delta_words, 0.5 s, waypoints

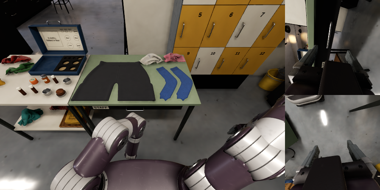R 503 699 250, 0 100 0, 0 0 100, 94. L -71 848 432, -1 27 96, 1 96 -27, 94. Base. Head 0 50. Camera 888, 0 77 64, 100 0 0

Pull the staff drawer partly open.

R right 0 L right 3 down 1 away 35 tipaway 2 close 15 B500500500
